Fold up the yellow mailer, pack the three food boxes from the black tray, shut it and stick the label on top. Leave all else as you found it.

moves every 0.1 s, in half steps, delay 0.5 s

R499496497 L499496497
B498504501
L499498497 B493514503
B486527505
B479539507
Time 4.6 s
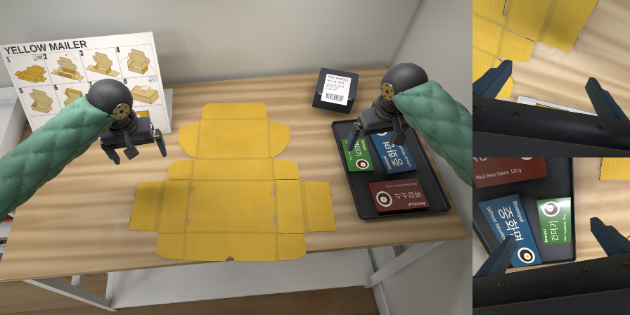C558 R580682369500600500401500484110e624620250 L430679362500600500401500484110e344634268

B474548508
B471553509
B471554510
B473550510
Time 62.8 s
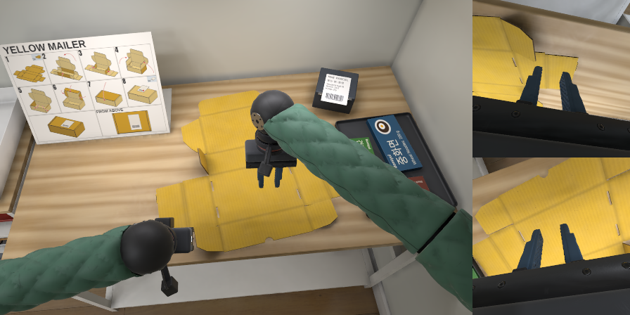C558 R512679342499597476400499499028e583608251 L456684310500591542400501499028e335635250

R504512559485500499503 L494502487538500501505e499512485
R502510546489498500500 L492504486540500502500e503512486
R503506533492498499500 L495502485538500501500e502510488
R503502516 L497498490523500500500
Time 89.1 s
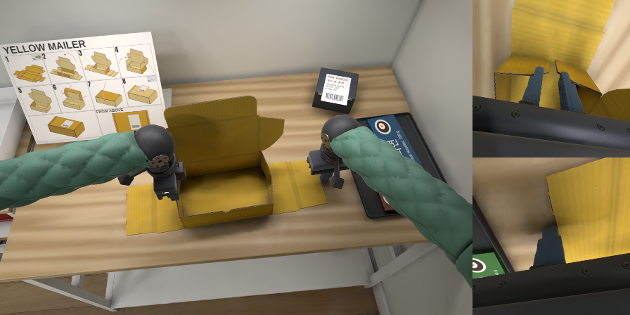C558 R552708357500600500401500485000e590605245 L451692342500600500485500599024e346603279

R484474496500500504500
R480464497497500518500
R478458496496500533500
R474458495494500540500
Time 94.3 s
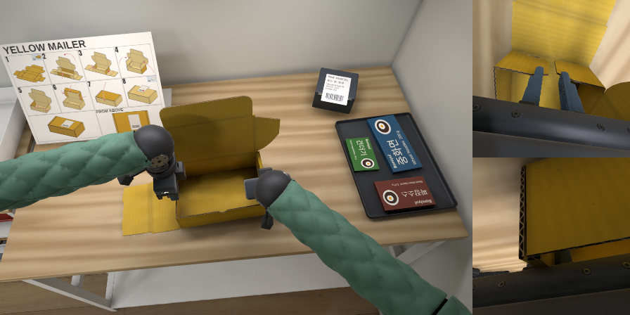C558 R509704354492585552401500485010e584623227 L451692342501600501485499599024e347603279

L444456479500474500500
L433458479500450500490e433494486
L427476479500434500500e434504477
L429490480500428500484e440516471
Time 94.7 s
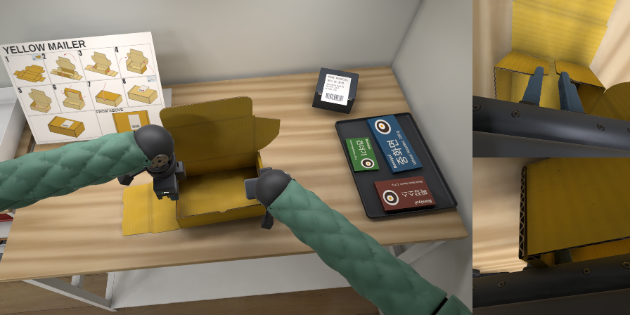C558 R509704354492585551401500485010e584623227 L451692342500600500485500599024e347603279

L430498480498424499500e445526465
L430502482498424499496e446526463
L433508486500424500500
L440516490499426502500
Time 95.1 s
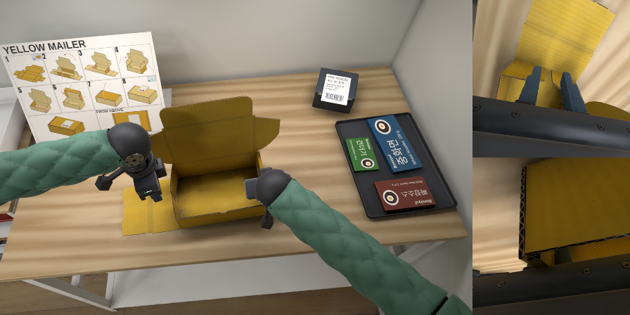C558 R509705354492586551401500485009e584623227 L439685339500600501463500593026e335602277

L446522497500424500500
L453526500500426500490
L457532501500426500500e490534469
L461538502500430500500e495532473
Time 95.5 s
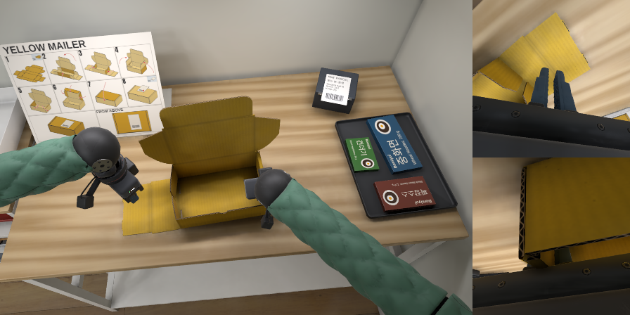C558 R509705354492586551401500485009e584623227 L425684335501600500421500561010e321605270

L471546502500456500500
L480548501500482500500
L489534500
hold
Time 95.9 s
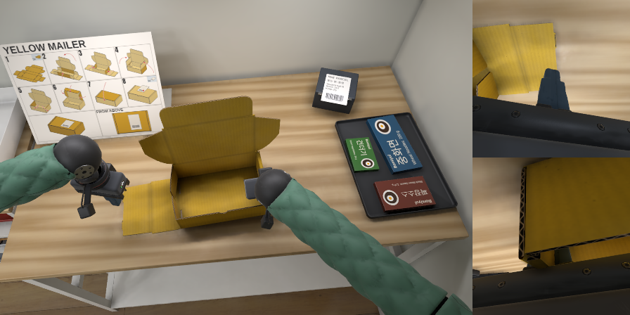C558 R509705354492586551401500485009e584623227 L414689335500600500401500512000e315612262

hold
hold
hold
L501498498
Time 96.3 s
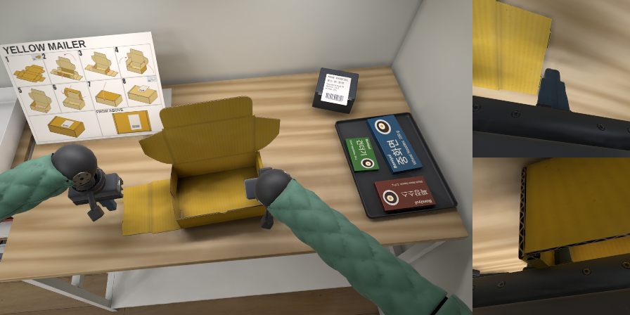C558 R509705354492586551401500485009e584623227 L409699336500600500401500485000e314618257

hold
L503498499
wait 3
L503518499
L504536500
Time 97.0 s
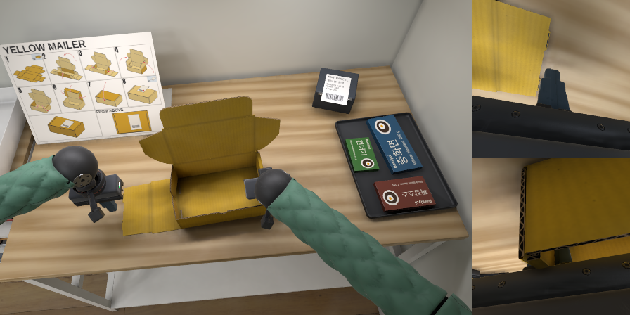C558 R509705354492586551401500485009e584623227 L409699336500600500401500485000e314619257

L505538498
L500522500
L501514498
L498510499
L498508499
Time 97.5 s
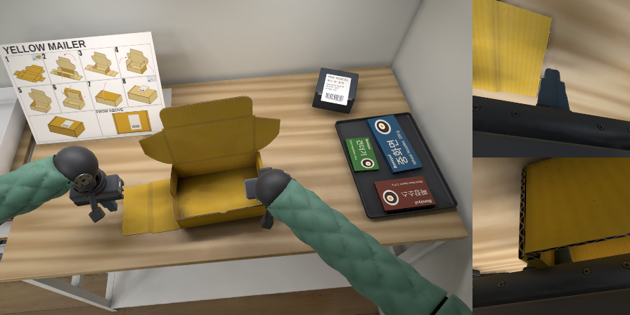C558 R509705354492586551401500485009e584623227 L409700336500600500401500485000e315619257

L500508500
L509504499
L517502500
L517498500e515496512
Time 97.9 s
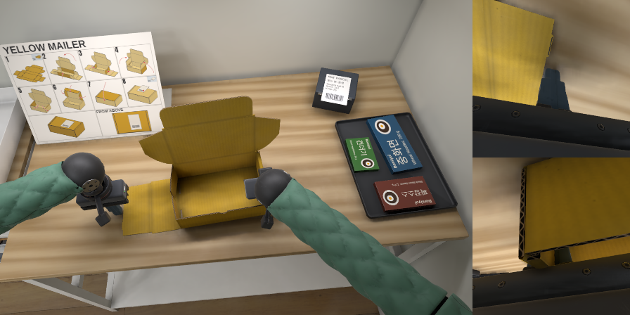C558 R509705354492586551401500485009e584623227 L410707336500600500401500485000e317622256

L510494502e507494509
L511486500
L511476498501500496500
L518464498503500482500
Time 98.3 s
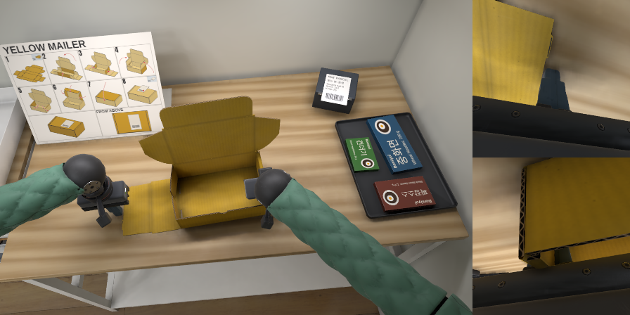C558 R509705354492586551401500485009e584623227 L410708336500600500401500485000e318622256

L523460500506500468500
L525460501506500460500
L532462501507500458500
L539464504507500458500
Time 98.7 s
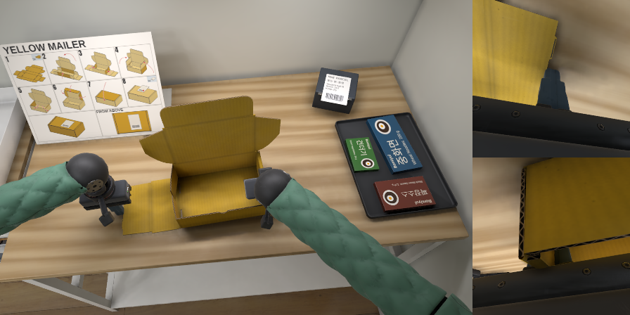C558 R509705354493586551401500486009e584623227 L411707336499600500401499485000e319621257

L545472504506500460500e492522471
L555482506506500460500
L557500506506500462500
L541542505503500474500
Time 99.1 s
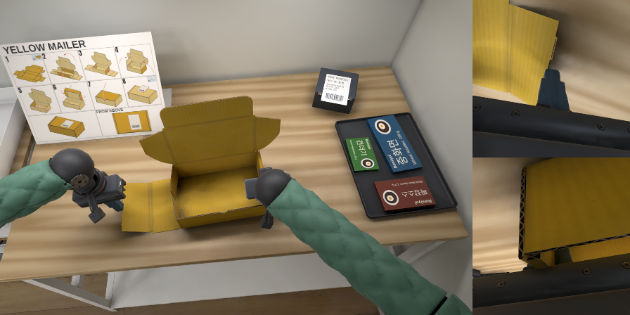C558 R509705354493586551401500486009e584623227 L413701337512599502402512485000e313622253

L521576501502500488500
L509564499
L503528499
hold
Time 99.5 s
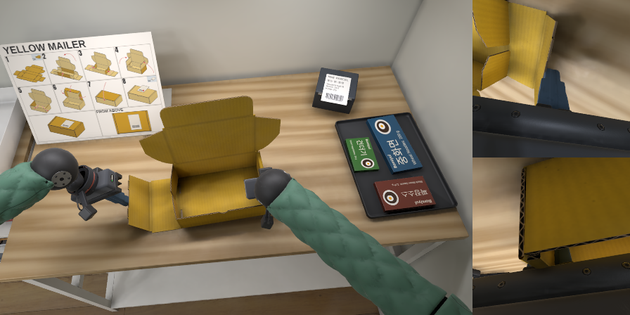C558 R509705354493586551401500486009e584623227 L422694338542591506410542487000e310626247

hold
L509468505514492503500
L517438511526484505512e482494496
L529426515533480508500e489498496
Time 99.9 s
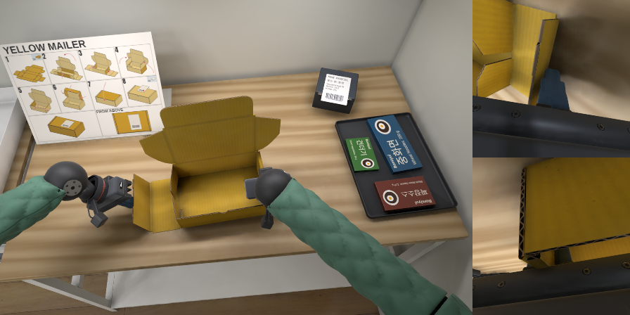C558 R509705354493586551401500486009e584623227 L427705338552585508416553487000e316633242

L535436515533480508530e508508496
L548450516533480508500e530522494
L555464518533480510503e547530494
L570472520534480513500e572538497
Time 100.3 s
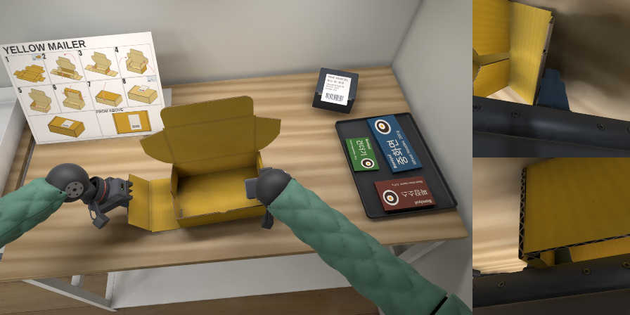C558 R509705354493586551401500486009e584623227 L428704339552585511416553487000e315634242

L580480519531482514525e588538503
L580498515520488514500e591526515
L568516513507496515503
L546530509497500525500
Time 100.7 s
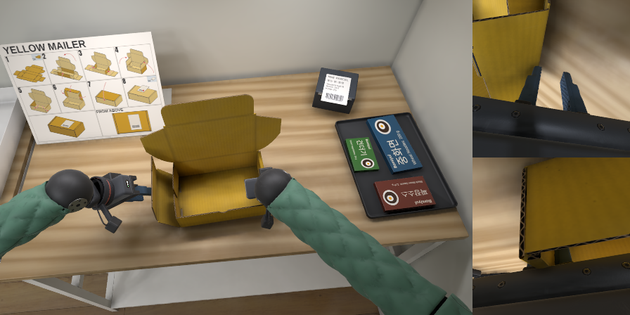C558 R509705354493586551401500486009e584623228 L434691342544582537415551488030e315635240

L520534503494500534491
L501534498494500540500
L493534497494500540490
L490532498494500540500e545478538
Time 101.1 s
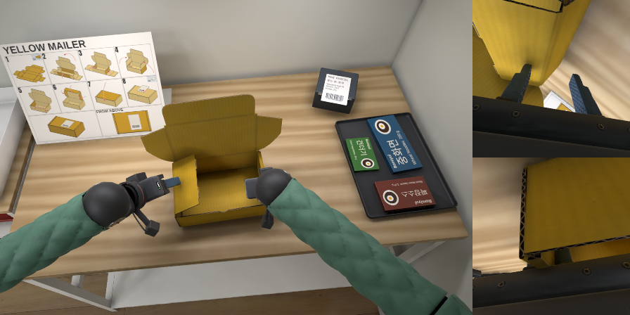C558 R509705354493586551401500486009e584623228 L449687346531576558412546487058e330642240

L493534497493500536494e547480535
L490528498495498526500
L491524497498500512483
L484510496
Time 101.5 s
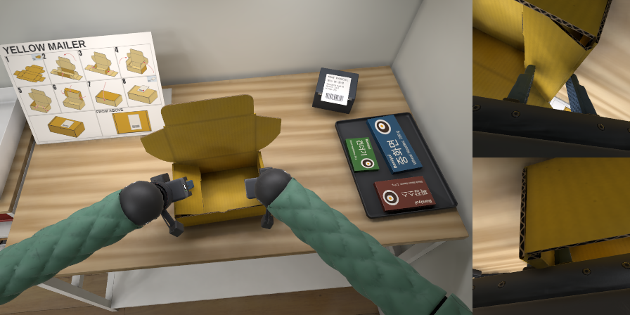C558 R509705354493586551401500486009e584623228 L455694347515582556405526486047e342640247

L485504494500500500490
L487502495
hold
L494500498499500502497
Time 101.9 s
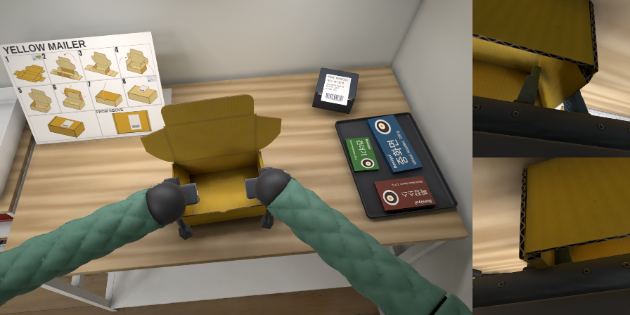C558 R509705354493586551401500486009e584623228 L453700347494585553401502486032e350637252

hold
L494498498500498500500
hold
hold
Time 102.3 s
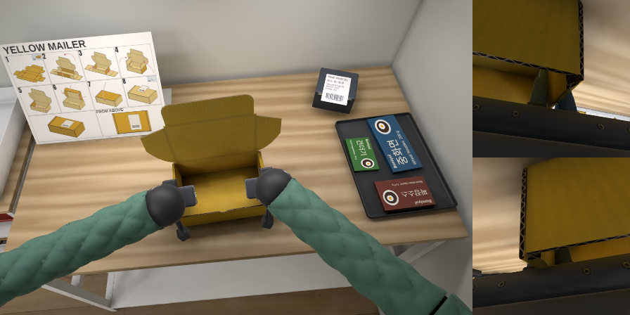C558 R509705354493586550401500486009e584623228 L451701346493585553401500486011e349637252

L494510498
L494524498
L494538498
L494546498e516506497
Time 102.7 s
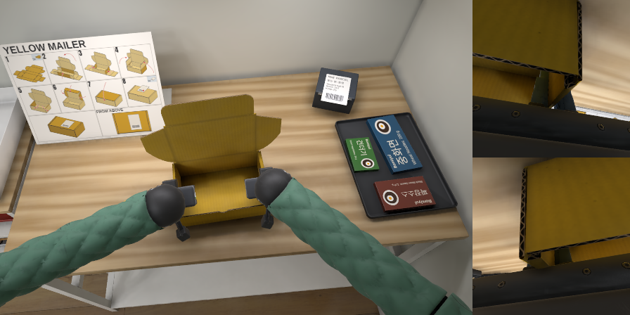C558 R509705354493586550401500486009e584623228 L451701346493585553401500486009e349637252

L494540498
L494536500
hold
hold
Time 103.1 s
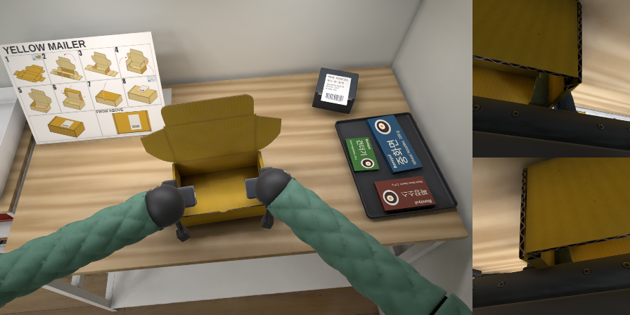C558 R509705354493586550401500486009e584623228 L451702346493584553401500486009e349638251

hold
hold
R498500499506500500513 L494504500506498500512
R497472497504498501520 L494478498504498501519
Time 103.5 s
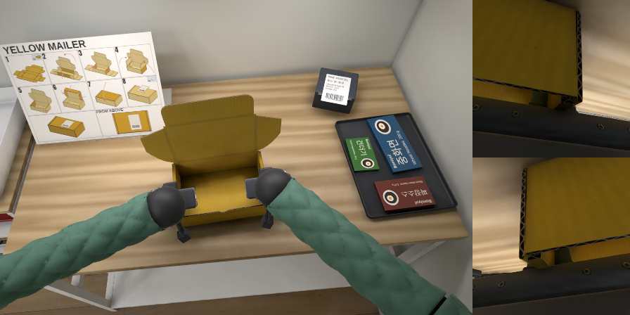C558 R509705354493586550401500486009e583623228 L451704346493586551401500486010e350637252

R497432490497498501500 L495442492498498499500e483488511
R503398482488500498510 L496408483491500497512e482476521
R522384476476500495500 L488386474481500495500e482468525
R547390477470500495509 L478380473472502496517e482464530
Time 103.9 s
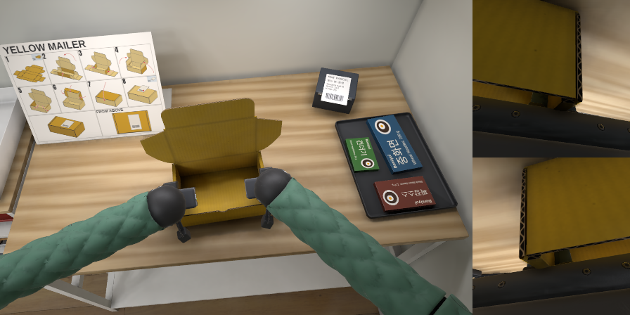C558 R509705354493586550401500486009e583623228 L451705346493586550401500486009e350638252

R586424492474498497500 L462390477468518499500e468456533
R614472504482498497510 L447412487473536503519e451450533
R630494517485500499500 L432424494474546505500
R631500521485500499509 L425430495476550506517
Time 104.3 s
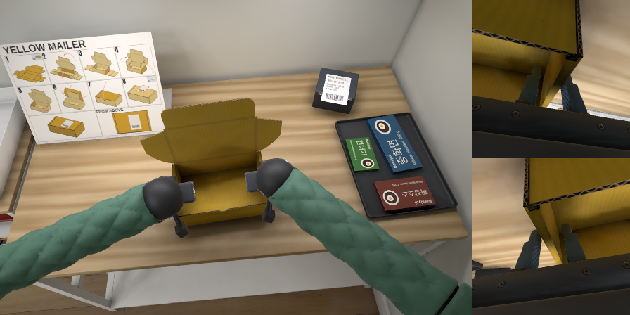C558 R510698354493588548401500486032e588618229 L451699346493587548401500485030e346636253

R628504529486500497500 L419432495477550504500
R625506536486500497509 L415432492477550504517
R618508544488500498500 L418434491477548504500
R615510552488498498509 L424436493477546504509
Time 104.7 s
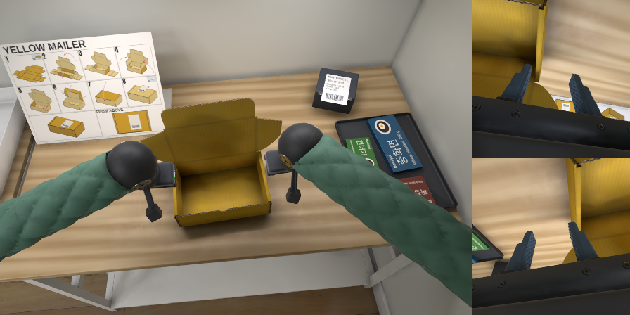C558 R525680351496595531401501485051e598601232 L444675341498595530400498498066e337628258

R618512557489498496500 L436446495482540504500
R619512557489500496510 L450458496486530503500
R615512553489500496500 L474476497491516501500
R616512554486500497507 L486488497
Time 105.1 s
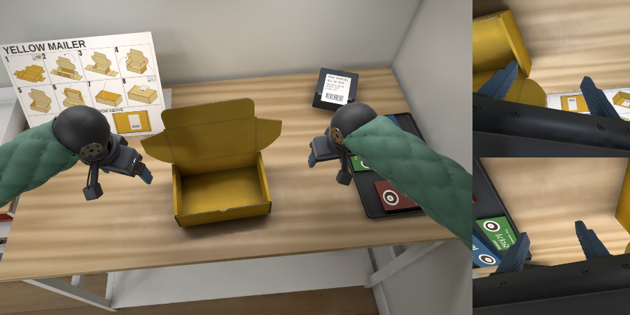C558 R552681357497598521401500485069e602593233 L428661340501599515406496533101e322617262

R606510552489500496500
R598508547491500497505
R580506538493500495500
R557502525493500495500
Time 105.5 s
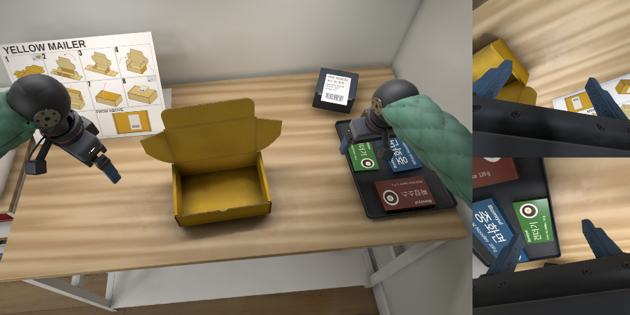C558 R576684368498599512401500484088e598595240 L416651340500600502418499557110e313608264

R529500513
R510496502
R501496496501500498500
hold
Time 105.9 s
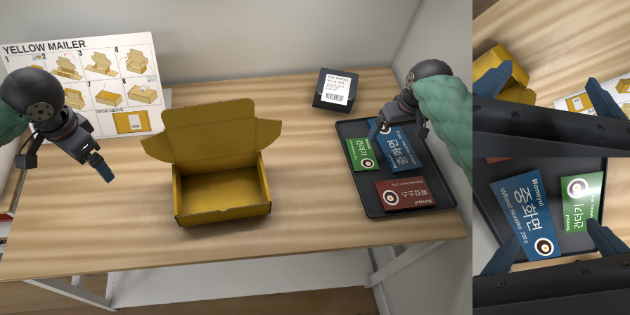C558 R599687380499600504401499484100e588599254 L414650340500600500420500559110e312607264

hold
hold
R497496497
hold
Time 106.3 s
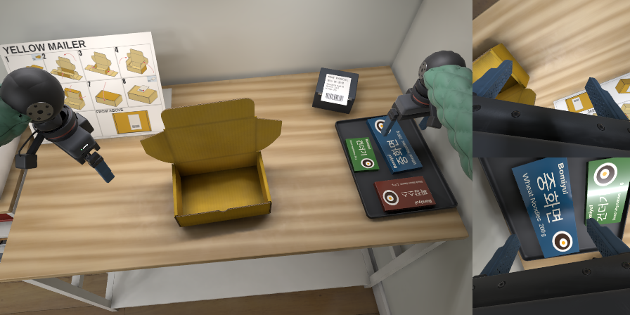C558 R607688384500600500401500484100e582599262 L414650340500600500420500559110e312607264

L497498497
hold
hold
hold
